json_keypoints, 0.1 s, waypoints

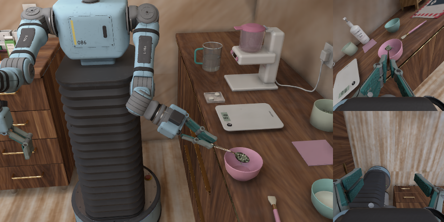R 553 -212 83, 0 0 -100, 0 -100 0, 120. L 554 364 92, 30 85 -44, 75 -49 -44, 8. Camera 1243 185 640, -84 7 -53, 9 100 -1
{"right": {"points": [552.6, -212.1, 203.0, 552.5, -142.1, 83.1, 552.5, -282.0, 83.0]}, "left": {"points": [518.0, 262.5, 144.7, 564.1, 357.1, 85.4, 543.2, 371.0, 97.8]}}

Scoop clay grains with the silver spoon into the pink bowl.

{"right": {"points": [552.7, -211.4, 202.9, 552.6, -141.4, 82.9, 552.6, -281.4, 83.0]}, "left": {"points": [517.8, 268.4, 153.4, 559.0, 361.7, 89.4, 546.1, 372.6, 100.2]}}
